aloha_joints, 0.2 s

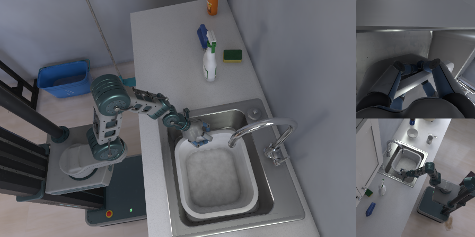R joints -4 -15 19 137 20 -6 60, 636 32 863, 57 -17 -81, 55 -65 53, 2, tips 0 -5 155, 17 0 159, 0 16 155, -15 0 156. Torso joints 569. Camera 535 -327 1845, -2 45 -90, 98 -15 -9
[-0.072, -0.264, 0.336, 2.383, 0.357, -0.108, 1.045, 0.01, 0.000, -0.005, 0.155, 0.017, 0.000, 0.159, 0.000, 0.016, 0.155, -0.015, 0.000, 0.156, 0.569]

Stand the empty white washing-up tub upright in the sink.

[-0.058, -0.260, 0.349, 2.394, 0.329, -0.144, 1.061, 0.00, -0.004, 0.015, 0.142, -0.007, 0.002, 0.145, -0.008, -0.022, 0.124, 0.024, 0.001, 0.122, 0.569]
